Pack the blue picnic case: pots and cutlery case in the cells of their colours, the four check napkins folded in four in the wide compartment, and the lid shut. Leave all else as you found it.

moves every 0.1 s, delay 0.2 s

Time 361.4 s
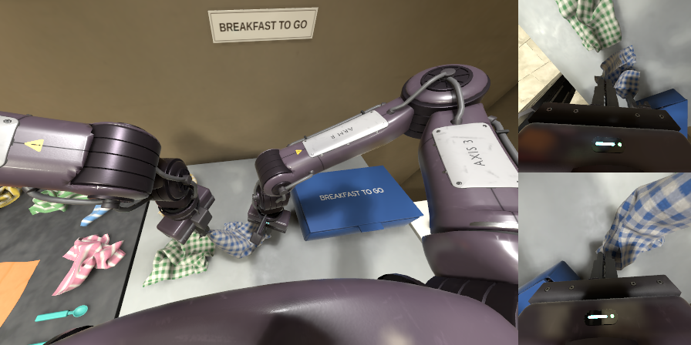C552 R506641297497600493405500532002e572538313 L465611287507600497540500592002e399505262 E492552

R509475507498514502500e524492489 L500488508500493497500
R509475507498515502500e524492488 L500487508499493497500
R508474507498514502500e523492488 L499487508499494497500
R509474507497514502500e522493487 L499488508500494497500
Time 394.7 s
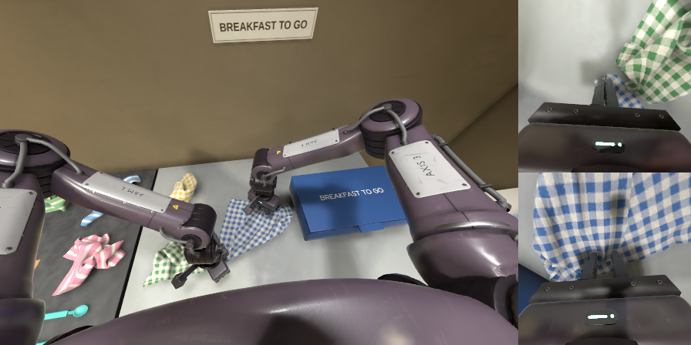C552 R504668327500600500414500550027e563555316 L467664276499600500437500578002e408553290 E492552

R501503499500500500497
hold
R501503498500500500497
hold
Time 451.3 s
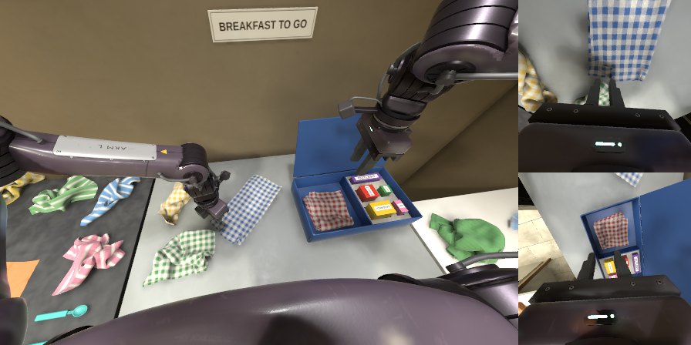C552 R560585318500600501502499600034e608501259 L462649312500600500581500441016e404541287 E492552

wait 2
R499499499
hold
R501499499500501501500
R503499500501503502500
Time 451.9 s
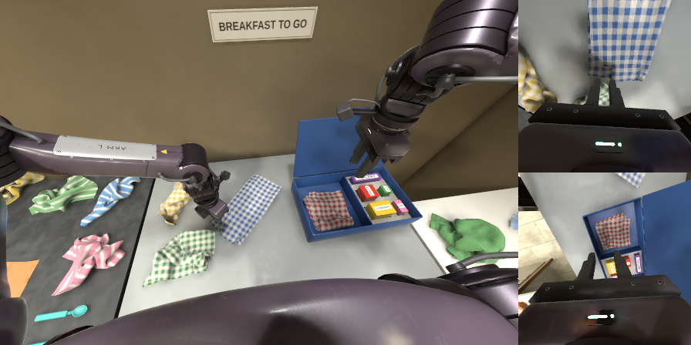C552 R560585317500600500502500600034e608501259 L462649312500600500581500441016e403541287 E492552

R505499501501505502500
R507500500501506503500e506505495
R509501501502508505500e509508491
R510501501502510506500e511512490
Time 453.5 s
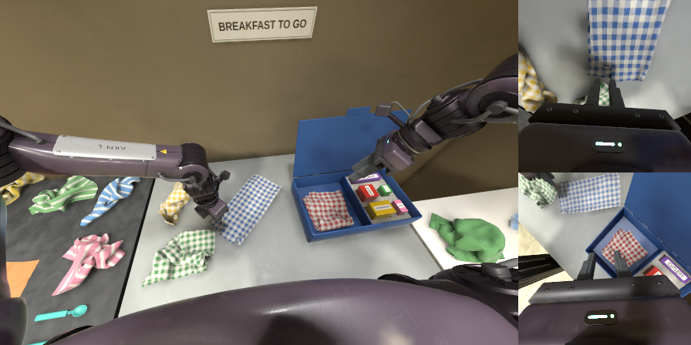C552 R563597322457590508552517583034e628537249 L462649312500600500581500441016e403541287 E492552

R456514499494500509500e496537530
R452512496493498507500e491533534
R450510494494496505500e487526538
R451509493494495502500e483518541
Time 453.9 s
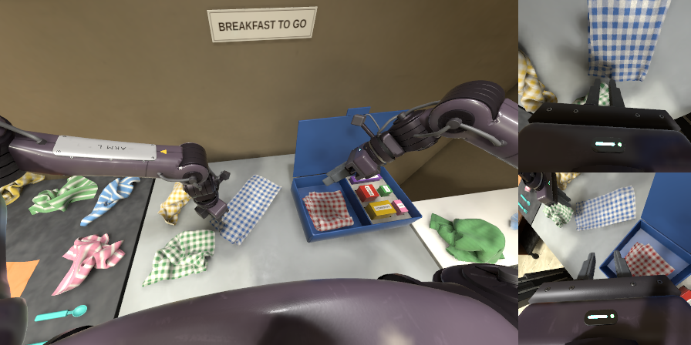C552 R546605322443582502552534578034e628553259 L462649312500600500581500441016e403541287 E492552

R453508490495494500500e480511542
R456508487496493497500e478504540
R461509485497493495500e476498539
R466509486499493493500e474491538
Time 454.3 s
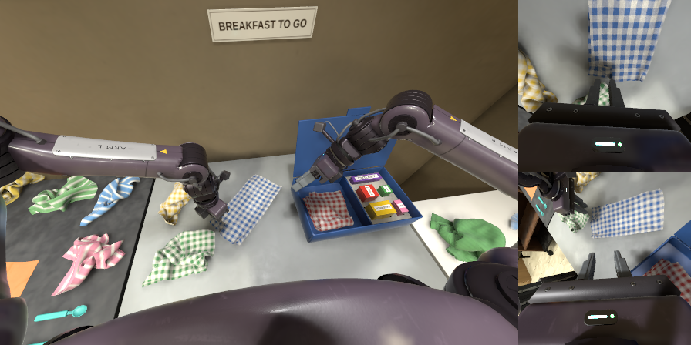C553 R524609319440579490544544578034e621561276 L462649311500600500581500441016e403541287 E492552

R473510487500493491500e472486537
R480511488501494489500e472481533
R486512490503495487500e471478529
R493512493504495487500e473476524
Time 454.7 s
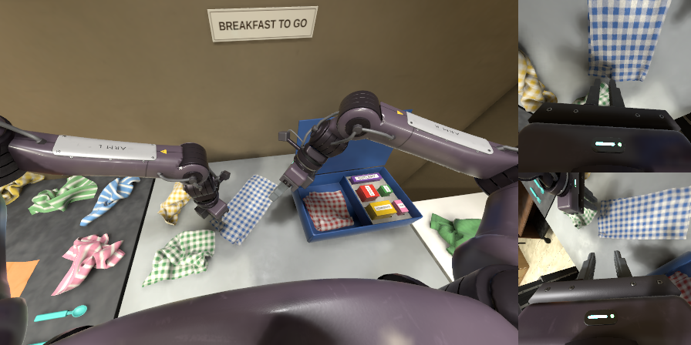C553 R509614313450585481540542582034e610558293 L462649311500600500581500441016e404541287 E492552

R498512497504496487500e473476520
R503511500505498487500e474477516
R507509503506498487500e477475512
R509507505506499488500e478475509
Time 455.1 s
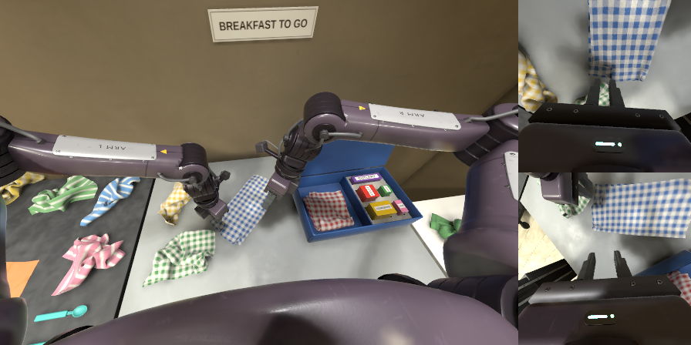C553 R506620311470594483541529587034e598547303 L462649311500600500581500441016e404541287 E492552

R510506506506500489500e481477506
R510505507506500491500e483481504
R510503507506500492500e485484503
R509501506505500493500e488486502
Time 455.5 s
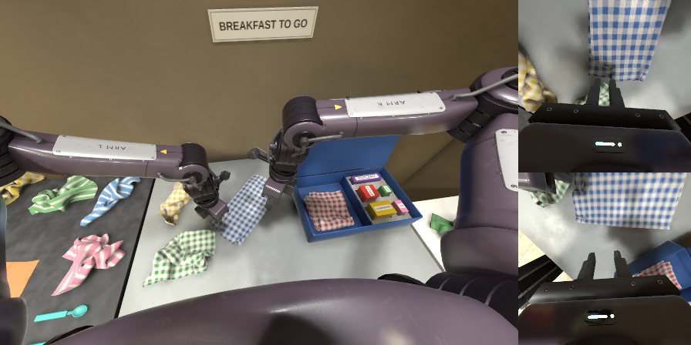C553 R510623313488599491543513589034e589536307 L462649311500600500581500441016e404541287 E492552

R508500505503500495500e490490501
R505500503502500496500e493495502
R503500501e495497501
hold
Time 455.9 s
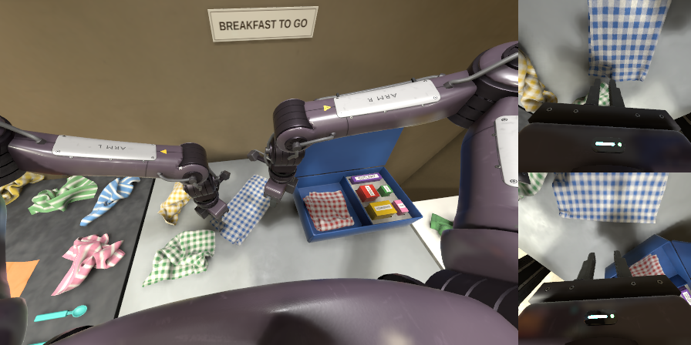C553 R514624317498600499544502590034e584530307 L462649311500600500581500441016e404541287 E492552

hold
hold
hold
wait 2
R501500500
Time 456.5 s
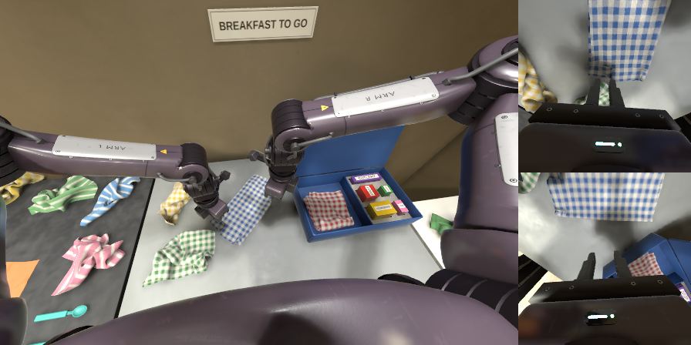C553 R514625317500600499544500590034e583529308 L462649311500600500581500441016e404541287 E492552

hold
hold
R498504500501501500512 L502500504500507500540
R496508501501502500500 L504500509500515500540
R495509502500503500500 L505500511500518500540
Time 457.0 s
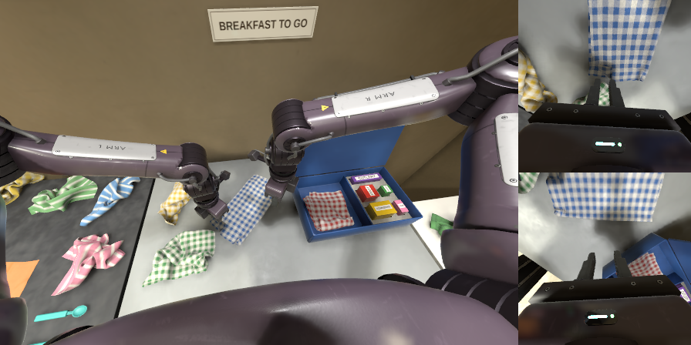C553 R514625318500600500544500590034e583529308 L462649312500600500580500440016e404541287 E492552

R495508503500503500500 L505500511500518500540
R495508502500503500500 L505499510500517500540
R495508501500503500500 L504499510501517500532
R495508501501503500500 L505500510501518500500
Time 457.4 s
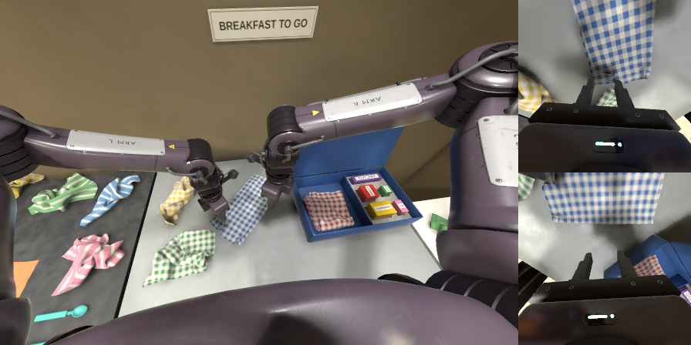C553 R512629319500600500548500588046e580531309 L464649317500600499561500420045e407540289 E492552

R496509502501503500500 L505500510500518500500e511495505
R496509502500503500500 L505500510500517500500e512495505
R495508502500503501500 L505500510500517500500e512497505
R495509502500502501500 L505500510500518500500e513497505
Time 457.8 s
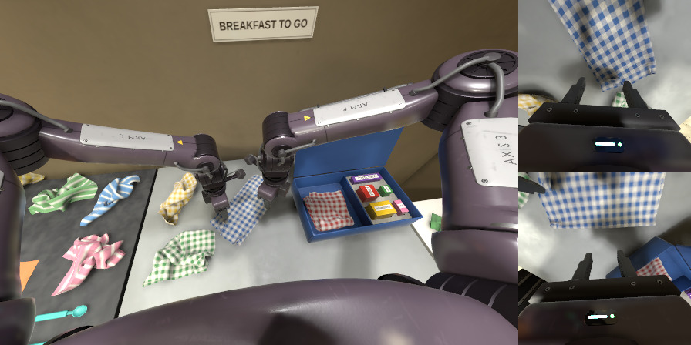C553 R510634320500600500552500585046e577534311 L466649322500600500537500407070e412539291 E492552

R496509502500502500500 L505499510500518500500
R496508501500503500500 L504499510501517500500
R495508501501503500500 L504499511501517500500
R495508502501503500500 L504500511500517500500e509504504
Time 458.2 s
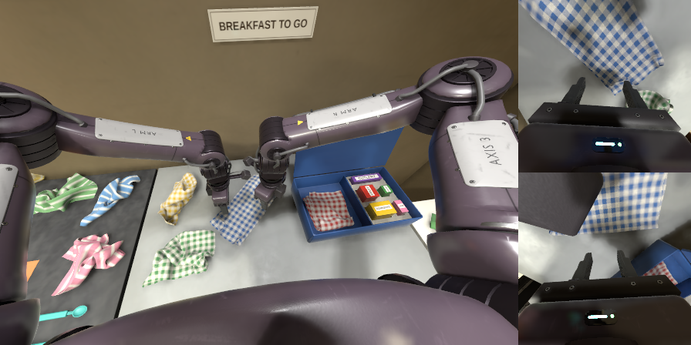C553 R508638321500600500555500583046e575537312 L468649327500600500510500400070e417537293 E492552

R496508502500503500500 L505500510500518500500e507508504
R496509502500503500500 L505500509500518500500
R495509502500502500500 L505499510500517500500
R495508502500502500500 L504500510500517500500
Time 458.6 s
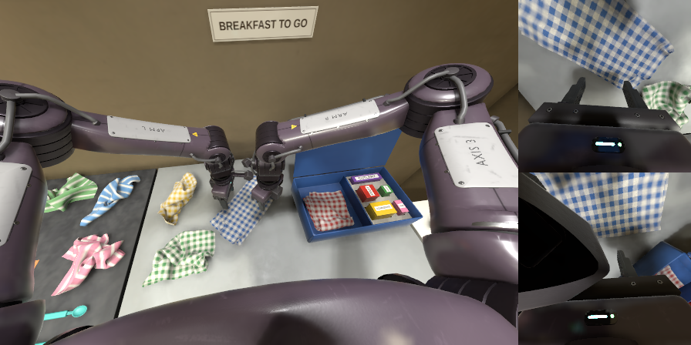C553 R506642322500600500559500580046e572539313 L470649332500600500482500402070e420538294 E492552

R495508501500503500500 L504500510501518500500e508504503
R495508501501503500500 L505499510501518500500e507506503
R495508502501503500500 L504500510500517500500
R495509502500503500500 L505500510500517500500
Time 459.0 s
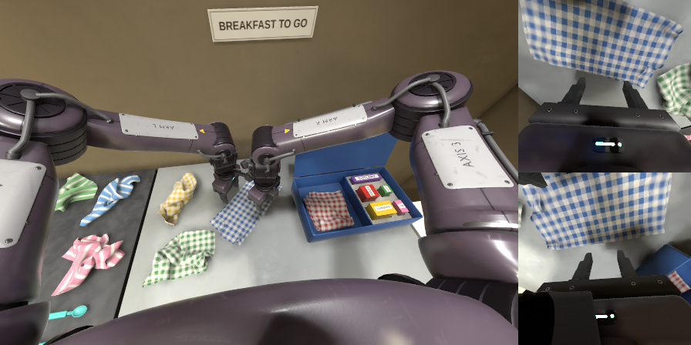C553 R504646324500600500563500578046e569542314 L472650337500600500456500410070e425538295 E492552

R496508502500503500500 L505500509500516500500e510504503
R498504501 L502499505500510500500e505505502
R499501499 L500499501
hold
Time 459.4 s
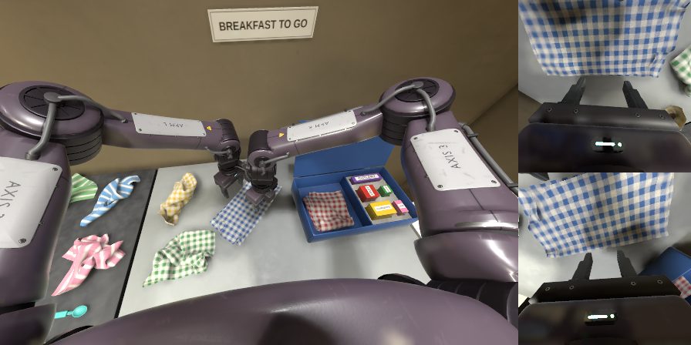C553 R502650325500600501566500575046e566545315 L474650341500600500435500424070e429539297 E492552

hold
R500507498500499500500 L500507499
R501515498 L499516500501499500500
R502518499500498500500 L499519501501498500500e503520503
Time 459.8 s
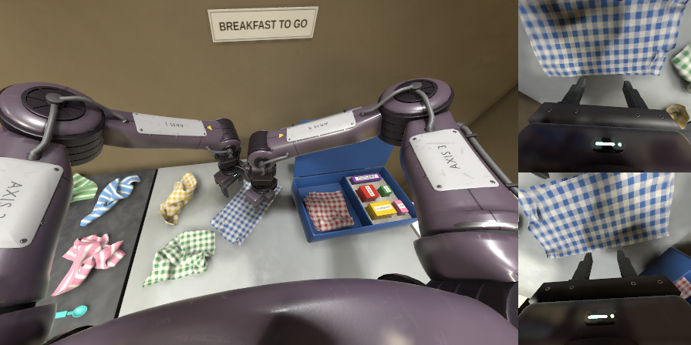C553 R502650325500600501566499575046e566545315 L474650342500600500435500424070e429540297 E492552

R501518499 L499518501500498500500e500522503
R500518498500499501500 L499518500
R501518498500499500500 L499518499500499500500
R501518498500499500500 L500518499
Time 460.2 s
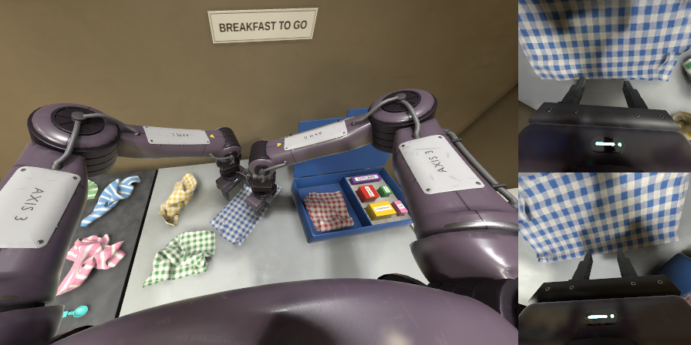C553 R502660324500600500564500577046e565550315 L474660342500600500436500423070e429548298 E492552

R500516499 L501516499
R500510499 L500510499
hold
hold
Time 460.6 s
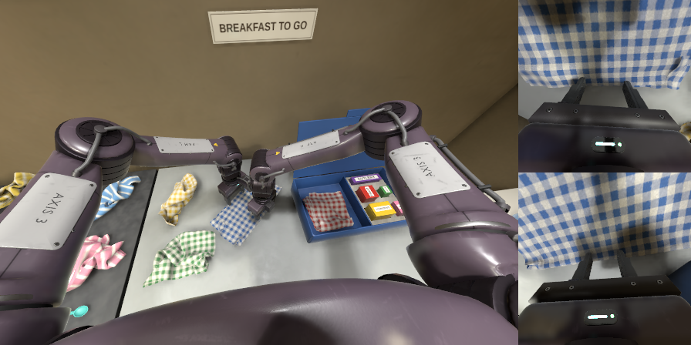C553 R502667324500600500563500577046e563555316 L474668342500600500437500422070e431554298 E492552

hold
hold
R500500499 L500500499
R500502499 L500502499
R500503499 L500503499
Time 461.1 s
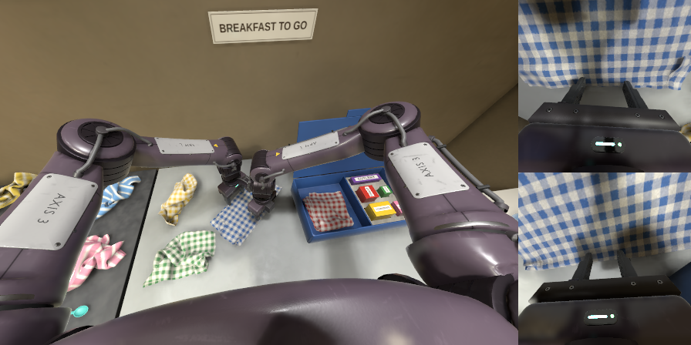C553 R502668324500600500563500577046e563556316 L474668343500600500437500423070e432554298 E492552

R500503499 L500503499
R500503499
hold
R500504499
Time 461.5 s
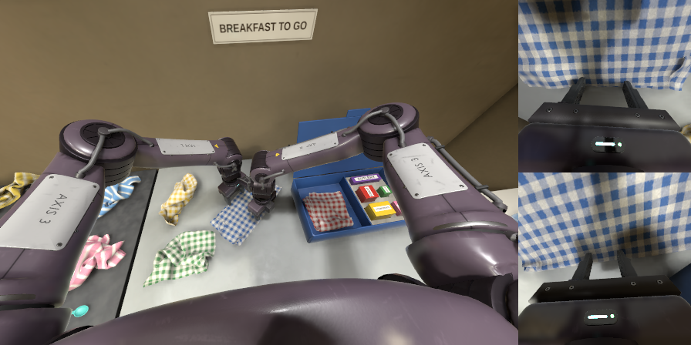C552 R502668325500600500563500577046e563557316 L474668343500600500437500422070e432555299 E492552

hold
hold
R500503499500500500497 L500503498500500499497
hold
L500502499
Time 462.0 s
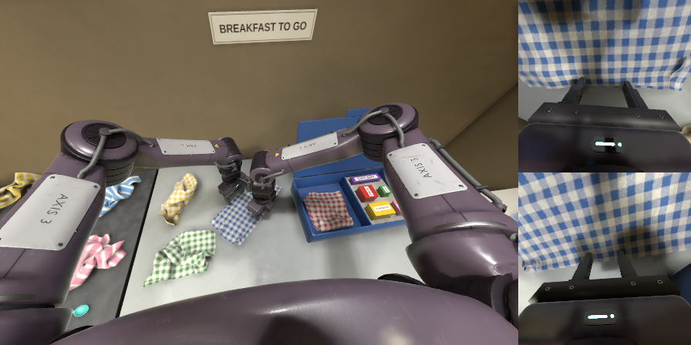C552 R502668325500600500563500577046e563557316 L474668343500600500437500422070e432555299 E492552

hold
R500502499500500500497 L500502499501500500497
hold
R501502499500500500497 L500503499500500500497
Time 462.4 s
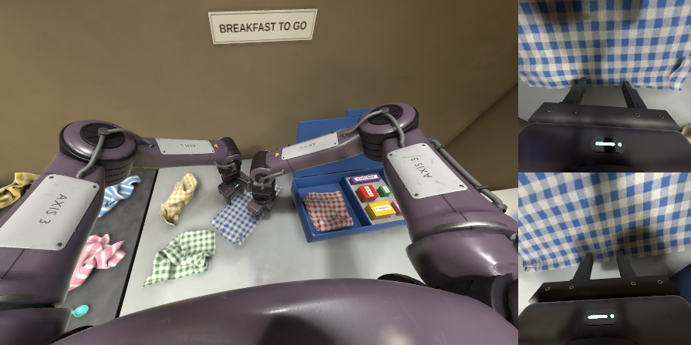C552 R502668325499600500563500577041e563557316 L474668343500600500437500422065e432555299 E492552

R501503499
R501503499500500500497 L500502498501500500497
hold
R501503498500500499497 L500503499500500499497
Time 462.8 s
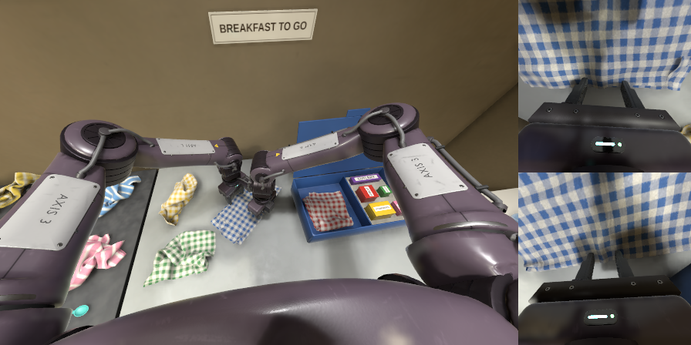C552 R502668325499600500563500578036e563557316 L474668343500600500437500423060e432555299 E492552

hold
R501502499499500500497 L500503499500500500497
R501503499
R501503499500500500497 L500503499501500500497
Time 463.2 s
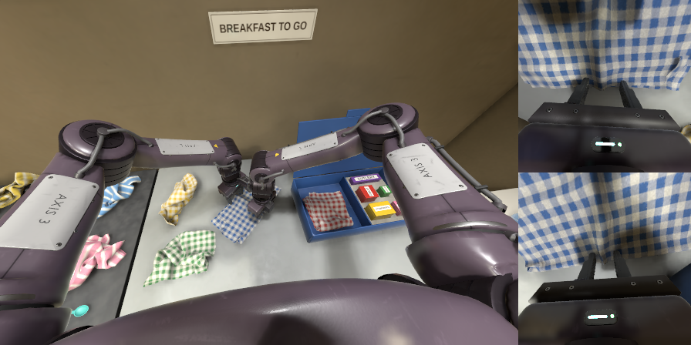C552 R502668325500600500563500578030e563557316 L474668343500600500437500423054e432555299 E492552

hold
R500503498500500500497 L500503499500500500497
hold
R501503499500500500497 L500503499500500499497
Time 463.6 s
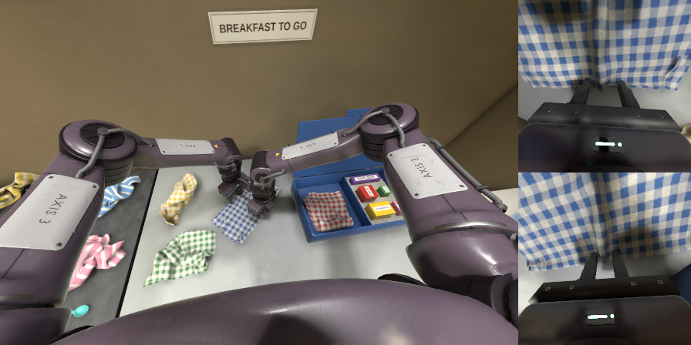C552 R502668325499600500563500578025e563557316 L474668343500600500437500423049e432555299 E492552

hold
R501502499500500499497 L499503499500500500497
hold
R501503499499500500497 L500503499501499500497
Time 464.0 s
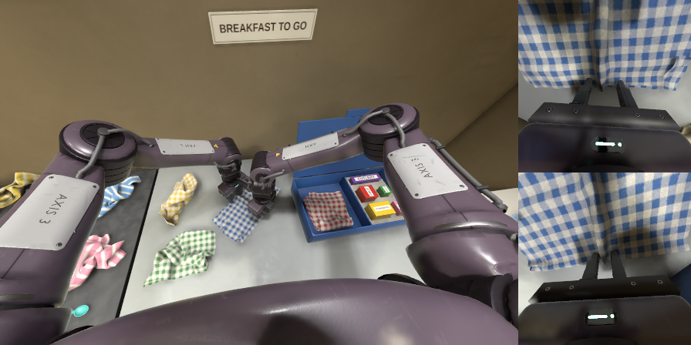C552 R502668325499600501563500578019e563557316 L474668343500600500437500423044e432555299 E492552

hold
R501503499500500500497 L500502498500500500497
hold
R500503498500500500497 L500503499500500500497
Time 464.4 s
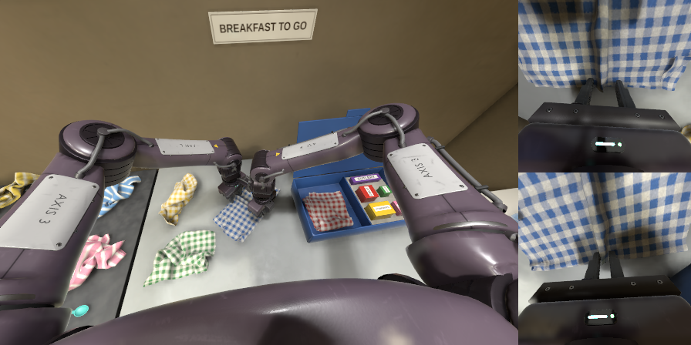C552 R502668325499600500563500578015e563557316 L474668343500600500437500422039e432555299 E492552

hold
R500503498500500500497 L500503499500500500497
hold
R501502498499500500497 L499503498500500500497
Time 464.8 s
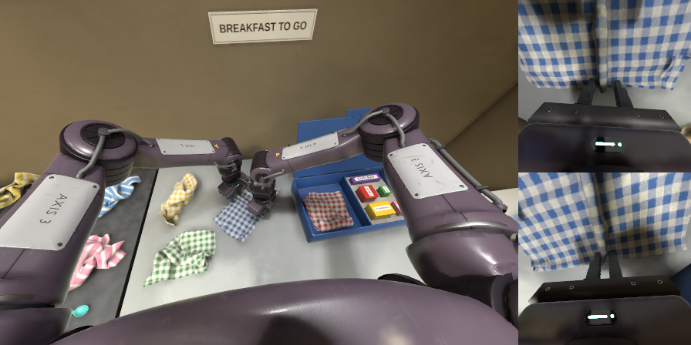C552 R502668325499600500563500578012e563557316 L474668343500600500437500422033e432555299 E492552

hold
R500503498 L500502499500500500497
R500503498500500499500
L499503498500500500497
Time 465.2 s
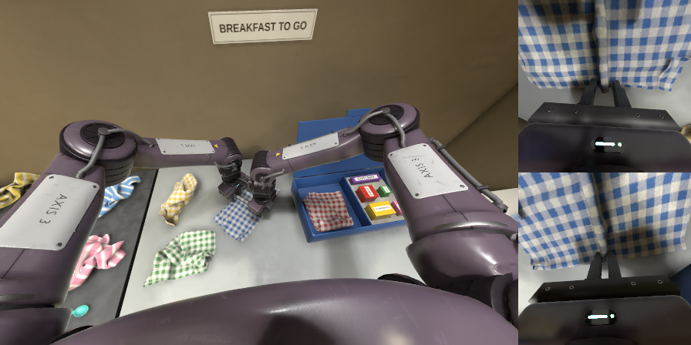C552 R502668325499600500563501577011e563557316 L474668343500600500437500422028e432555299 E492552

hold
L499503499500500500497
hold
R500502498500500500497 L499503498500500500497
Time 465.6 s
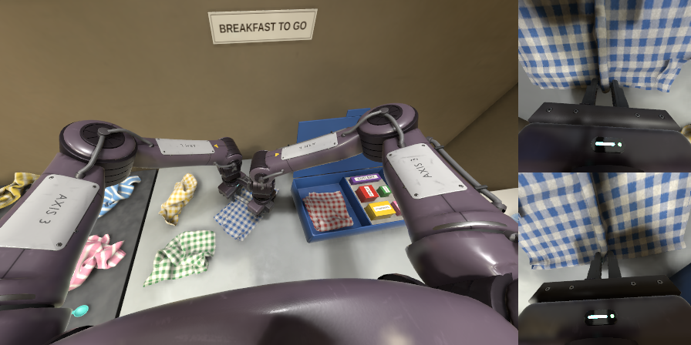C552 R502668325500600500563500577011e563557316 L474668343500600500437500422023e432555299 E492552

R500503498500500500507
R501503499499500500507 L500503499500500500497
hold
R501503499500500500507 L499503498500500500497
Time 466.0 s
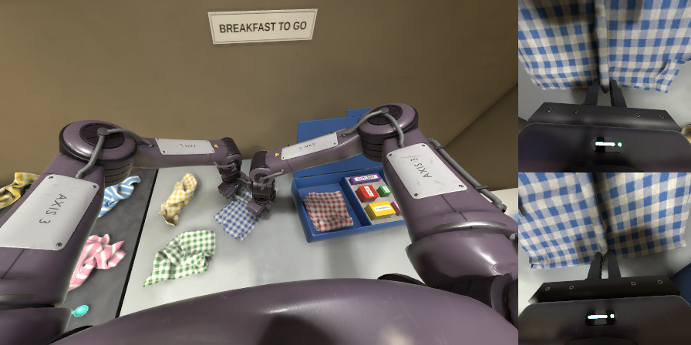C552 R502668325500600500563500578008e563557316 L474668343500600500437500422018e432555299 E492552

hold
L500503499500500500497
R501504498
L499503498500500500497
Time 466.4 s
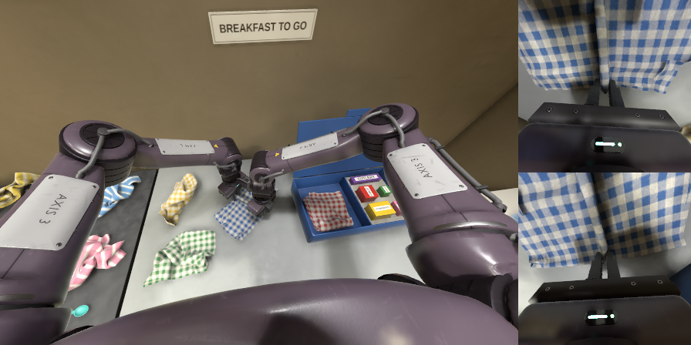C552 R502668325500600500563500578008e563557316 L474668343500600500437500422013e432555299 E492552

R501503499
L499503499500500500497
hold
hold
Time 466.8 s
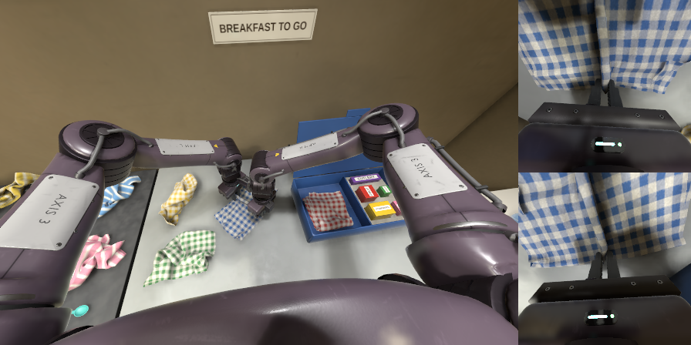C552 R502668325500600500563500578008e563557316 L474668343500600501437501422009e432555299 E492552

hold
R501504498 L499503498500500500497
L499503498500500500507
L499503499500500500497
hold
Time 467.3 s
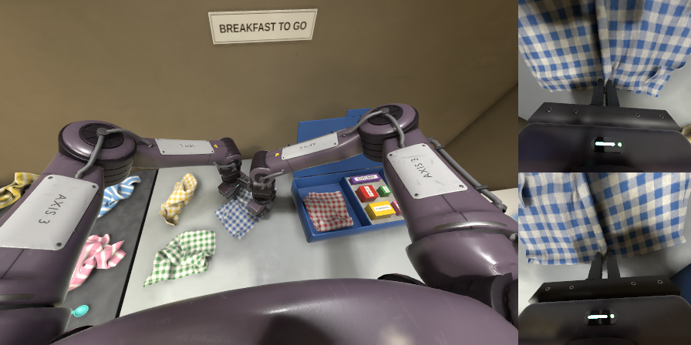C552 R502668325500600501563500578008e563557316 L474668343500600501437501422004e431555299 E492552

hold
L499503498500500500497
hold
hold
